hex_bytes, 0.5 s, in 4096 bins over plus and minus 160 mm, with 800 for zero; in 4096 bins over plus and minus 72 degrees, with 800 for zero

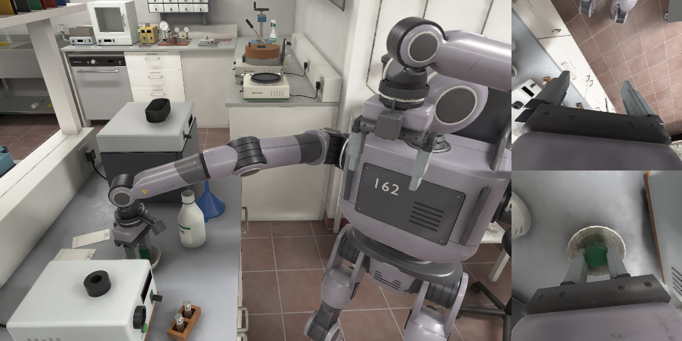R -302 635 619, 0 100 -1, -29 -1 -96, 37. L 220 290 482, 0 100 0, 79 0 -61, 94. Camera 666, 0 51 86, 100 0 0

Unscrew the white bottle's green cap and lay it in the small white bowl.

8017FF84E80080080073A800800800800800800000
